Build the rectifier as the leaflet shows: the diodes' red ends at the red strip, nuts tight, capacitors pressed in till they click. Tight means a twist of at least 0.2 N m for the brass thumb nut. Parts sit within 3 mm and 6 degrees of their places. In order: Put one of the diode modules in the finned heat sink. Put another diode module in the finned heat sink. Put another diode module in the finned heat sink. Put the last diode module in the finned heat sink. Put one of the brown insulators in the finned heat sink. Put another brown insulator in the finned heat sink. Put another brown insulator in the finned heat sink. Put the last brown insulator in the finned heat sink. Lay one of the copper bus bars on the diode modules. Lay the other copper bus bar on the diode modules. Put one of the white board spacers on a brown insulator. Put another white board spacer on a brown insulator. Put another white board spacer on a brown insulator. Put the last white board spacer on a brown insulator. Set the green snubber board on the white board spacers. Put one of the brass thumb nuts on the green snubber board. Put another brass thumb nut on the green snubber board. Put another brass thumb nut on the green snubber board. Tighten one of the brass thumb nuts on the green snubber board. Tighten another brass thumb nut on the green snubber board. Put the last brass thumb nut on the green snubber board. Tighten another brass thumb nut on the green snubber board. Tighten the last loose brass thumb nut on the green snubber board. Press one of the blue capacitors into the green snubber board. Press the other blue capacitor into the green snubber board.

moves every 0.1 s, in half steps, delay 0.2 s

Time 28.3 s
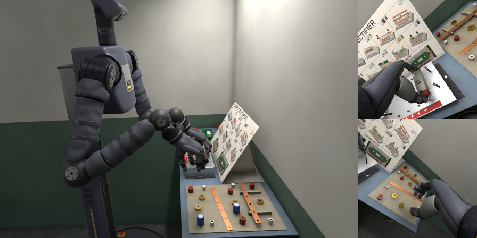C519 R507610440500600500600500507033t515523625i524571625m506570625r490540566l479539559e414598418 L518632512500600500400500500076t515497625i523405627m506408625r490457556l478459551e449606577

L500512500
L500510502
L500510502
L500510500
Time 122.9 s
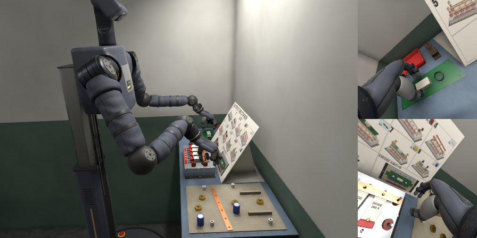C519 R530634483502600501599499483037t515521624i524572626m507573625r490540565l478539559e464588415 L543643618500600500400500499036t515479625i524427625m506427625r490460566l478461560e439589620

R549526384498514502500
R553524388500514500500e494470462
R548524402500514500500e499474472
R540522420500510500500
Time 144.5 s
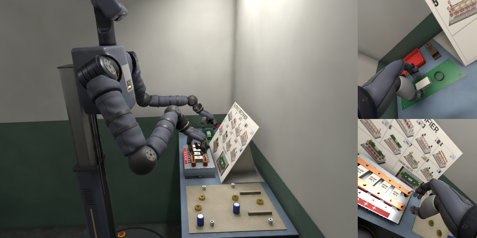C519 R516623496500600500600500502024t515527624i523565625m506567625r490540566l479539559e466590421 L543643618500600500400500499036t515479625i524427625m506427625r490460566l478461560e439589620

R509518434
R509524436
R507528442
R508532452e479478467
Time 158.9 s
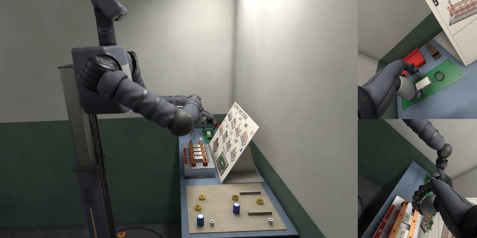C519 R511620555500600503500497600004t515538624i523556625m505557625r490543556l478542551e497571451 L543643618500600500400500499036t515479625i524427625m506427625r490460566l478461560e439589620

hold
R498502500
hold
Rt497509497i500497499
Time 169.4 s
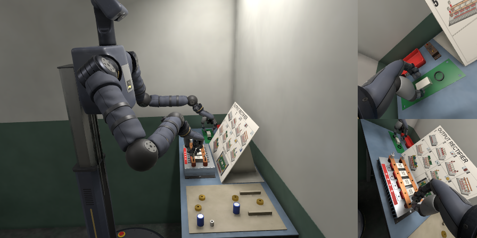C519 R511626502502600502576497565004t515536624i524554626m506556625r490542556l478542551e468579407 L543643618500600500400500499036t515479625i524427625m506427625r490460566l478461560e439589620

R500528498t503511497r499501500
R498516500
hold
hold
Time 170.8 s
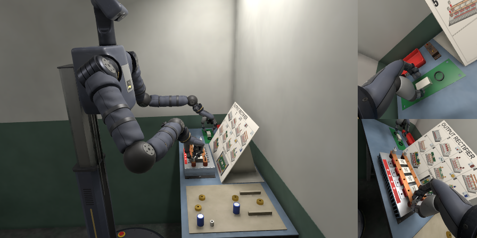C519 R511633502502600502576497565014t516531624i524559625m507561625r490543556l478542551e467581408 L543643618500600500400500499036t515479625i524427625m506427625r490460566l478461560e439589620

R503438478t499500500l500499503e513464475
R506424454r500500502l501498503
R510446418l501499503
R513480386r500500502
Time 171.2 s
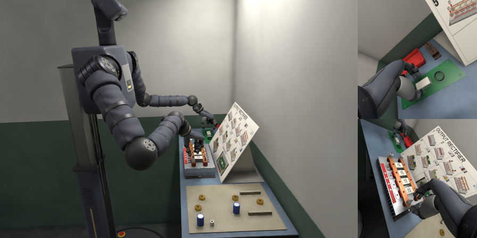C519 R512620497503600502576497565024t515527624i524567625m507567625r490541561l478539556e468574402 L543643618500600500400500499036t515479625i524427625m506427625r490460566l478461560e439589620

R516506371500500502500r500500502
R516522369498500502500r500500502l500500501
R516530371498500502500r500500502
R516530373
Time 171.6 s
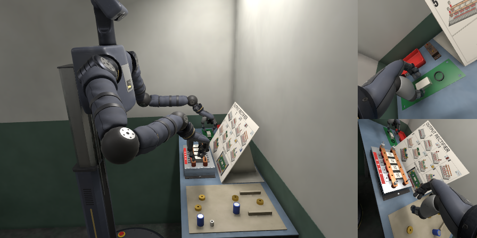C519 R514619473502600502576497565024t515528624i524567625m507567625r490541564l479539559e459562388 L543643617500600500400500499036t515479625i524427625m506427625r490460566l478461560e439589620

R518530373r500499501
R516530371498500502500
R516536371
R515542379
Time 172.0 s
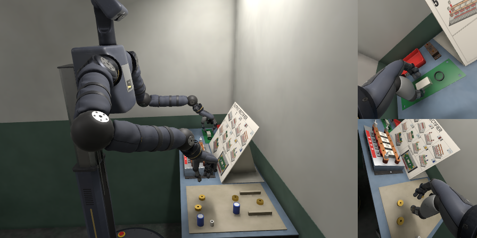C519 R518626441501600501576499565024t515528624i524567625m507567625r490540566l479539559e445545377 L543643618500600500400500499036t515479625i524427625m506427625r490460566l478461560e439589620

R512552400
R509560426
R506550458498498500500
R501536484
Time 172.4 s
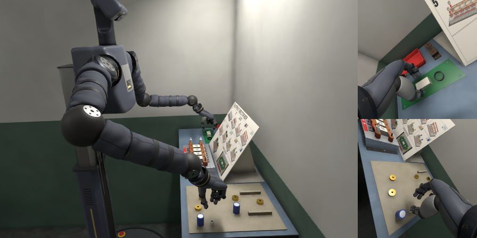C519 R521636420500600501576499565024t515528624i524567625m507567625r490540566l479539559e443543376 L543643618500600500400500499036t515479625i524427625m506427625r490460566l478461560e439589620

R498520496
R500508500
R500504500
hold
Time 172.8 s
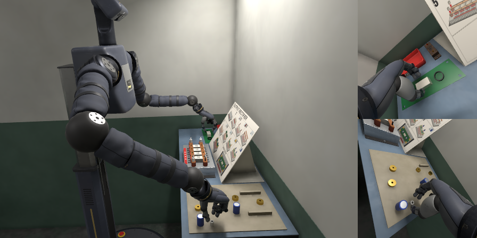C519 R521643416500600500576500565024t515528624i524567625m507567625r490540566l479539559e444548378 L543643618500600500400500499036t515479625i524427625m506427625r490460566l478461560e439589620

hold
hold
R500510500t500505500i500495500m500495500
R500524498e510508504
R498528500t500505500i500495500m500495500
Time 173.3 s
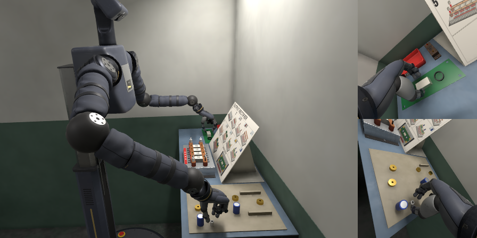C519 R521643416500600500576500565024t515528624i524567625m507567625r490540566l479539559e445548378 L543643618500600500400500499036t515479625i524427625m506427625r490460566l478461560e439589620

R500522500t500504500i500494500m500495500
R500514500t500504500i500495500m500495500
Rt500504500i500494500m500495500
Rt500499500m500497500
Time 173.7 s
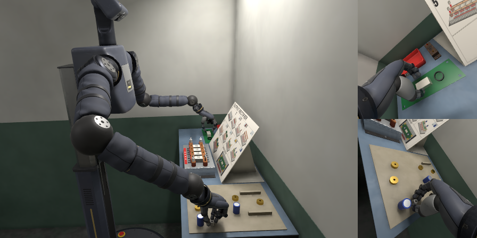C519 R521649416500600500576500565012t515533624i524560626m507560625r490540566l479539559e446550379 L543643618500600500400500499036t515479625i524427625m506427625r490460566l478461560e439589620

R498500500t501504499i500498499m500499499
R498498500t501510497i499497498m499497498r500500498l500501498
R500492500t501514496i499496498m499496498r500500497l501500497
R502482500t501512496r500500497l501501497
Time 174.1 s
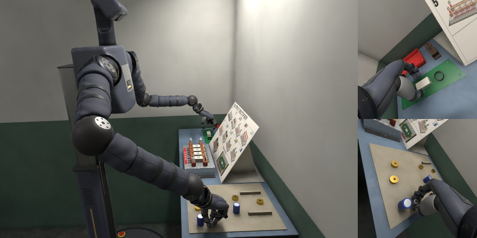C519 R521649416500600500576500565008t515534625i524556626m507557625r490540566l479539559e446551379 L543643618500600500400500499036t515479625i524427625m506427625r490460566l478461560e439589620

R500468504i499493498m500495498r500500497l501501497
R499444518r500500497
R502426538500496500500i498492497r500500497l500500498
R503430570502490500500r500501497l500500498
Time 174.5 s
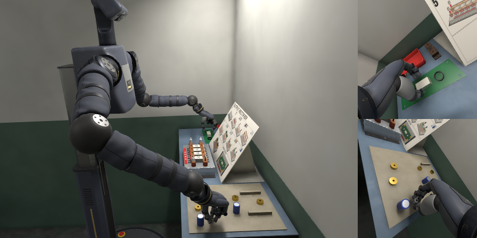C519 R521643417500600500576500565004t514538624i524557626m506557625r490540562l479540555e445546378 L543643618500600500400500499036t515479625i524427625m506427625r490460566l478461560e439589620

R504444598502488500500
R507460616502488500500t503509497i498494498r500501497l500501498
R507474622502486500500
R504482624502484498500
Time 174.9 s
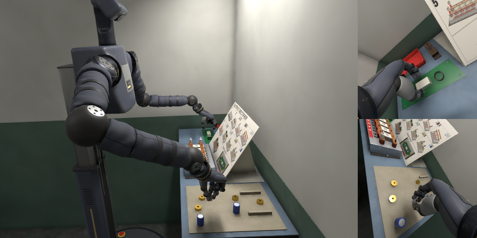C519 R522631431501600500572499570004t514537624i524556625m506556625r490541559l479540553e446544377 L543643618500600500400500499036t515479625i524427625m506427625r490460566l478461560e439589620

R507482622502486498500r500501499l500501499
R505482622502486498500e564540541
R504482624502486498500e568538547
R504482624502486500500
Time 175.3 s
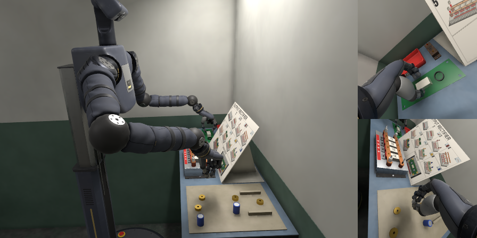C519 R523626458501600502564498577004t514537624i524557626m506556625r490541557l478541551e457552383 L543643618500600500400500499036t515479625i524427625m506427625r490460566l478461560e439589620

R505484620502486500500
R505488606500486498500
R504492588500488498500
R501496560502492500500
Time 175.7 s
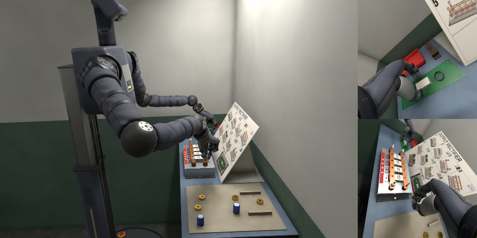C519 R524622486501600503555497584004t515537624i524557626m506556625r490542556l478542551e472561395 L543643618500600500400500499036t515479625i524427625m506427625r490460566l478461560e439589620

R499502532502496500500
R499504516
R500502508
hold
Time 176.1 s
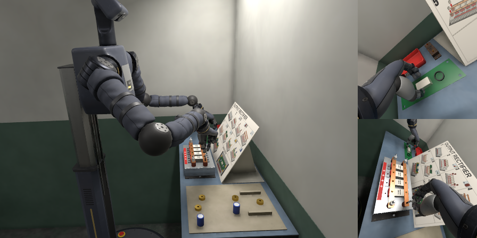C519 R525621501502600503549496587004t515537624i524557626m506556625r490542556l478542551e480566405 L543643618500600500400500499036t515479625i524427625m506427625r490460566l478461560e439589620

hold
hold
R500508498502500498500 L500492500
R500516498506500496500 L500488500
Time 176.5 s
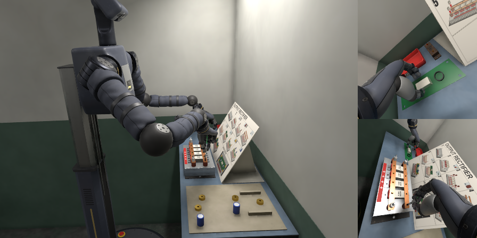C519 R525621501502600503549496587004t515537624i524557626m506556625r490542556l478542551e480566406 L543643618500600500400500499036t515479625i524427625m506427625r490460566l478461560e439589620

R500518498 L500494500
R500516498 L500504500
R500512500 L500508500
R500508502 L500506500
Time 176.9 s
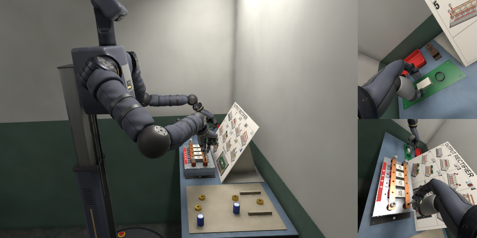C519 R525625501503600506549493587004t515537624i524557626m506556625r490542556l478542551e478568405 L543642618500600500400500499036t515479625i524427625m506427625r490460566l478461560e439589621

L500504500
R500502500
hold
hold
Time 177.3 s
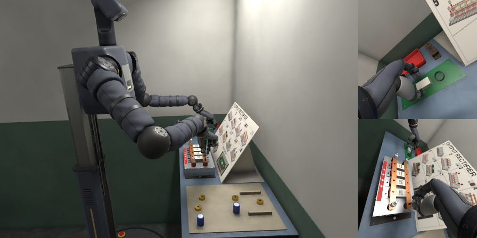C519 R525626501503600506549493587004t515537624i524557626m506556625r490542556l478542551e478568406 L543643618500600500400500499036t515479625i524427625m506427625r490460566l478461560e439589620

R500514500i498492497r500501499
R500528500
R500532500
R500526500
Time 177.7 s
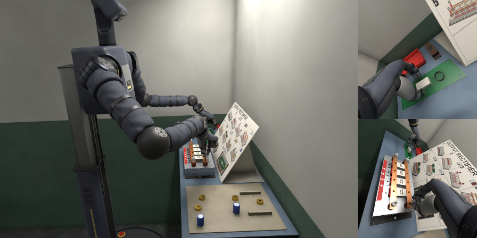C519 R525628501503600506549493587004t515537624i524557625m506556625r490543556l478542551e478569406 L543643618500600500400500499036t515479625i524427625m506427625r490460566l478461560e440589620

R500516498
hold
hold
R500500500t501505499i499496499m500498499 L500514500t500495500i500505500m500505500
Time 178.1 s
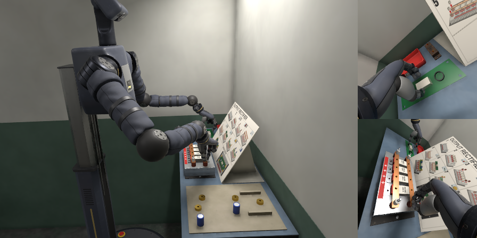C519 R525633501503600506549493587004t515537624i523556625m506556625r490543556l478542551e477571407 L543643618500600500400500499036t515479625i524427625m506427625r490460566l478461560e440589620

Rt500499500i500499500m500499500 L500528498502500500500
Rt500498500i500501500m500501500 L498530498t500495500i500505500m500505500
Rt500498500i500503500m500503500 L500524500t500495500i500506500m500505500
Rt500497500i500504500m500505500 L500516500t500495500i500505500m500505500
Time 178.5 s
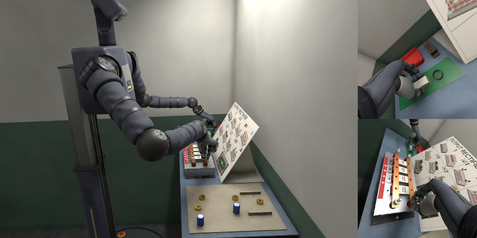C519 R525633501503600506549493587006t514535624i524557626m506556625r490543556l478542551e477571407 L543647618500600501400500500028t515475625i524432626m506432625r490460566l478461560e440590619

R498498500t500492500i500509500m500510500r500499502l500499501 Lt500495500i500506500m500505500
R500484500t501488500i500514499m500514500r500497503l501497503 Lt500496499i500503499m500502499
R498468498r500498506l501498505 L498500500t501486495i499507497m500506497r500499498l501500498
R487452485500504500500t501494500i500506500r500499504 L498498500t502477491i498511496m499510495r500500497
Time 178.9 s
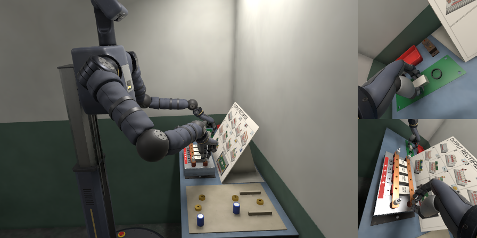C519 R525631501503600506549493587024t514527624i524567625m506567625r490541557l478540552e477571407 L543649618500600501400500499021t515472625i524436626m506436626r490460566l478461560e440591618

R473446469500510502500l500500502e482472461 L500492500t503475491i498513496m499511495r500500497l501500497
R459480440498518502500r500500502l500500502 L500478500r500500497
R450522414496526502500 L500460500r500500497l501500498
R458544400496532504500r500500502 L496432498r500500497l500500498
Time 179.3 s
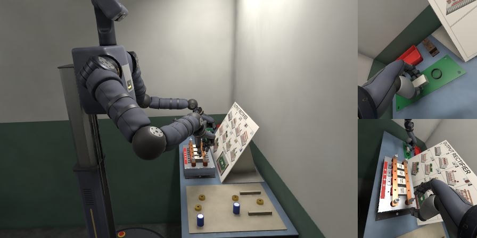C519 R520623494503600505556494583036t515521624i524573625m506573625r490540562l478539556e472566399 L543648618500600501400500499019t515470624i524436625m506436625r490460563l479461556e440590619

R479550395496532504500r500500502l500500502 L492406500r500500497l500500498
R497554394496532504500r500500502 L476392499
R509554398496532502500r500500502 L456392494r500499497l500499498e464470534
R510550410498528502500l501500501 L429426473e443484519
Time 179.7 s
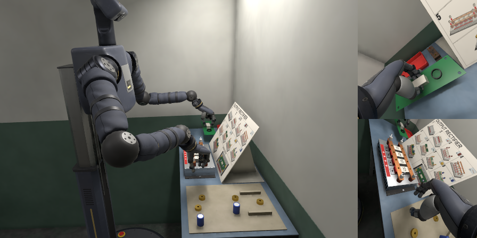C519 R514632474502600502572497569037t515521624i524573625m506573625r490540564l478539558e459565390 L542632618501600501400501499018t515470624i524436625m506436625r490460560l479460554e438587623

R507542426498524502500 L414462444e430498501
R504530450498516502500 L428482409r500499499l500499498
R503520472498508500500 L455486384
R503514488 L476488371
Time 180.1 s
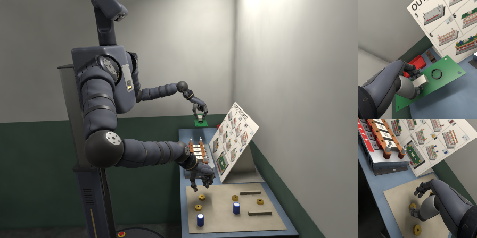C519 R516642456500600500585500553037t515521624i524573625m506573625r490540566l479539559e450562385 L526618609501600501400501499018t515470624i524437625m506436625r490459557l478459552e426584627

R502508494500502500500 L488488369r500499499
L492486370
R500500500 L490484371
L490484371
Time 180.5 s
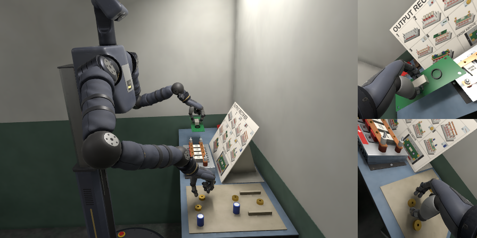C519 R516645453500600500586500551037t515521624i524573625m506573625r490540566l479539559e448563385 L521615581501600501400501499018t515470624i524437625m506436625r490458556l478459551e428592618

L492486370498502502500
L494488368
L494496374
L493516392
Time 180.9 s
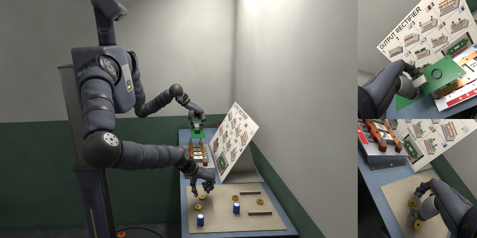C519 R516645453500600500586500551037t515521624i524573625m506573625r490540566l479539559e448563385 L519612552500600500400500500018t515470624i524437625m506436625r490458556l478459551e439601600

L492534416
L494536452
L497530484
L500520498
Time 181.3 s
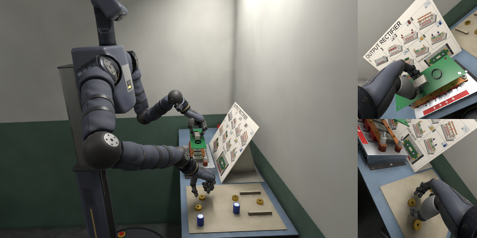C519 R516645453500600500586500551037t515521624i524573625m506573625r490540566l479539559e448563385 L518617530500600501400500500018t515470624i524437625m506436625r490458556l478459551e445606583

R500500500 L500510500
L500504500
hold
hold
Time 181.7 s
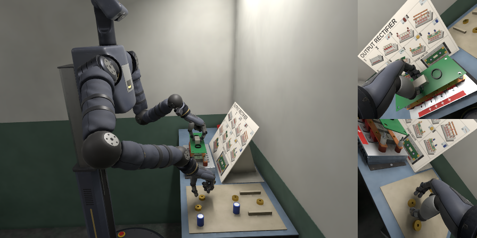C519 R516645453500600500586500551037t515521624i524573625m506573625r490540566l479539559e448563385 L518620529500600500400500500018t515470624i524437625m506436625r490458556l478459551e443606582

L500500500500500498500
hold
hold
L500504502500498500500
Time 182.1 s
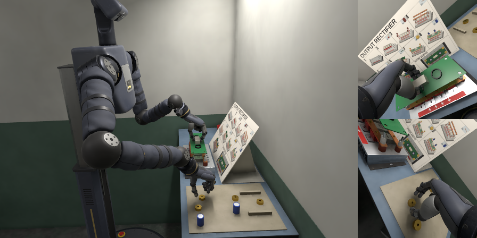C519 R516645453500600500586500551037t515521624i524573625m506573625r490540566l479539559e448563385 L518621529500600500400500500018t515470624i524437625m506436625r490458556l478459551e443606582

L500510502498498500500
L500510500
L500506500
Li497514495r499499500
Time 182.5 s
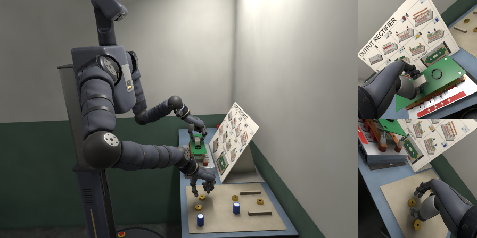C519 R516645453500600500586500551037t515521624i524573625m506573625r490540566l479539559e448563385 L518622529500600499400500499018t515470624i524437625m506436625r490458556l478459551e442606582

L498500500
L498500500
hold
hold
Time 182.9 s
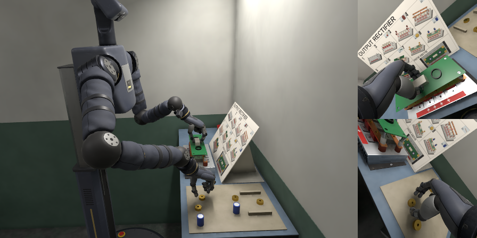C519 R516645453500600500586500551037t515521624i524573625m506573625r490540566l479539559e448563385 L518623529501600499400501499018t515470624i523436625m506436625r490457556l478459551e441606583

L500502500498502498500
L502504500
L500506500498502500500
L500508500
L500510500
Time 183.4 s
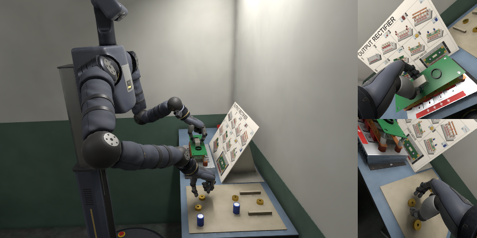C519 R516645453500600500586500551037t515521624i524573625m506573625r490540566l479539559e448563385 L518623529501600498400501500018t515470624i523436625m506437625r490457556l478459551e440606584

L500508500
hold
Lt502476491m500510496
hold
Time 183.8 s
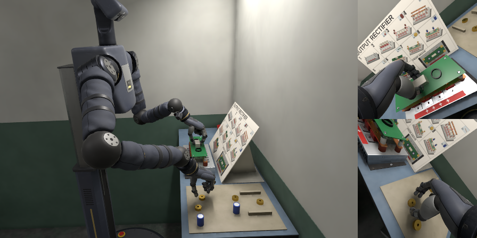C519 R516645453500600500586500551037t515521624i524573625m506573625r490540566l479539559e448563385 L518625529501600498400501501018t515470624i523436625m506437625r490457556l478459551e440606584

hold
L500508500
L500516500
L498512500
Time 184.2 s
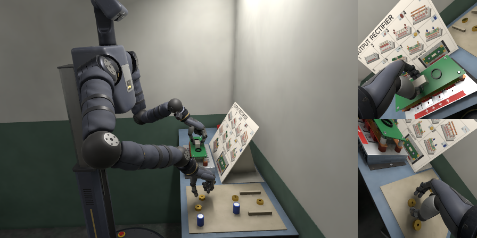C519 R516645453500600500586500551037t515521624i524573625m506573625r490540566l479539559e448563385 L518625529501600498400501501018t515470624i523436625m506436625r490457556l478459551e440606584

hold
hold
hold
R500512500t500504500i500495500m500496500 Lt501488496i500507498m500505498
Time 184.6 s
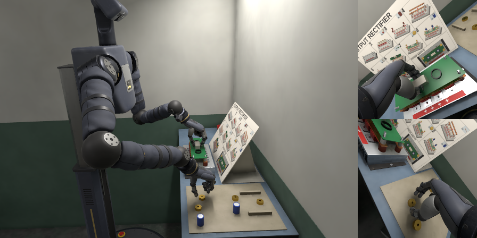C519 R516645453500600500586500551037t515521624i524573625m506573625r490540566l479539559e448563385 L518628529501600498400501501018t515470624i523436625m506436625r490457556l478459551e439606584

R498522500 Lt501500500i500501500m500501500
R498524502500500502500t500504500i500495500m500496500 Lt500501500i500498500m500499500
R500522502t500503500i500495500m500496500 L500498500t500502500i499497500m500497500
R500512500t500503500i500495500m500496500 Lt500503500i499496500m500496500
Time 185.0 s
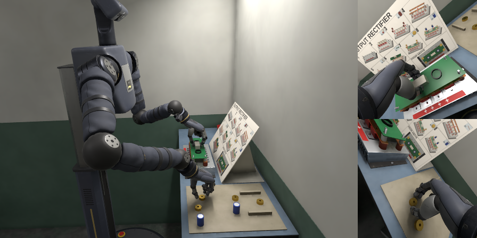C519 R516649453500600500586500551028t515525624i524568625m506569625r490540566l479539559e448565386 L518628529501600498400501501022t515472624i523435626m506435625r490457556l478459551e439606584

Rt500503500i500495500m500496500 L500496500i500497500
Rt500503500i500495500m500496500 L500482500t500502500r500500501l500500501
Rt500503500m500496500 L502464506r500502503l500501503
R500498500t500499500i500500499m500496500 L512452535t500501500r500501503
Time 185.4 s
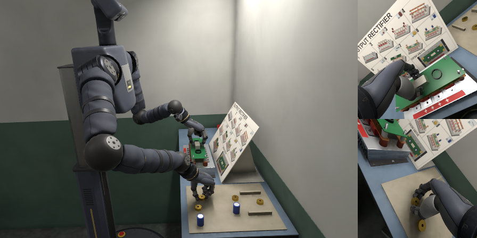C519 R516650453500600500586500551021t515528624i524563626m506564625r490540566l479539559e448565386 L518626529501600498400501501028t515474624i523431625m506432625r490457556l478459551e439606584

R500494500t500503500i500497499m500499500 L523452567i501500500m500499500r500502506l501502505
R500480502t500509498i499494499m500498499r500500499l500500499 L534476598502500502500l501500504e515480567
R502462504t501516496i499492498m500496498r500500497l500500497 L541504620r500500504e500474584
R501432512t502516495i498492497m500494497 L542520628r500500502l500500502e488470586
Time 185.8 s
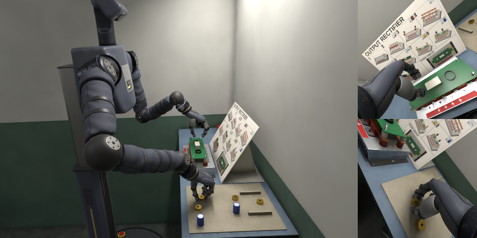C519 R516649453500600500586500551020t515527625i524562625m506563626r490540566l479539559e448565386 L521617539501600498400501501029t514475624i523431625m506431625r490459562l478461555e442605588

R503408526500498500500t502514496i499492497m500493497r500500497l501500497 L542524626r500500502
R504404554500494500500t502512497i499493498m500494498r500500497l501501498 L542524626l500500501
R506416586500490500500t502513497i499492498m500493498l501501498e549506520 L542526626502498500500r500500502l501500501
R509446613500488500500t502514496m500493497r500500497l500500498 L542528626
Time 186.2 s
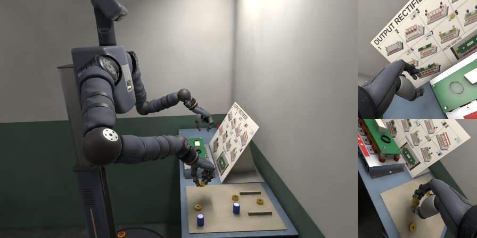C519 R517630459500600500585500552017t515529624i524560625m506563625r491540562l479539556e451560384 L532622570500600499400500501029t514475624i524431625m506431625r490459565l478460558e440597610

R512472627500488500500l500500498 L544528626
R512488635500488500500t502515496i498492498m499493497r499501497l500500498 L542528626l500501501
R512492635500486500500i498492497l500501498 L541526622
R510494633500486500500t503515496e576542601 L537526612502498498500
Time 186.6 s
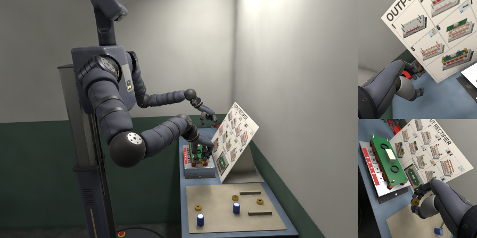C519 R519622486500600500580500560017t515529624i524560626m506562625r490540559l479540553e466570398 L542629598500600499400500500029t514475624i524431625m506431625r490459566l479461559e441589621

R510492631500488500500t503516495i498491497r500501499l500501499e571530605 L532524596
R510494633500486500500 L521522567502500500500
R510494633500486500500 L512518539
R510492633502488498500m500493497r500501499l500501499 L505510516
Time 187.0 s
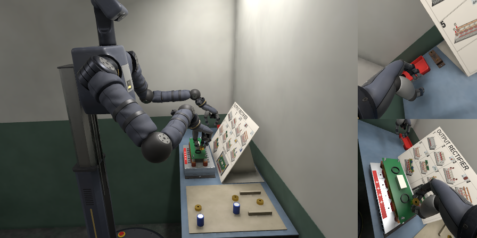C519 R521621516499600499573501568017t515529624i524560626m506562625r490542557l478541552e482578422 L549634619500600500400500499029t514475624i524431625m506431625r490460566l478461560e445584625

R508492630502488498500
R507496616500488498500e531492608
R508500598500490500500
R507502568502494500500
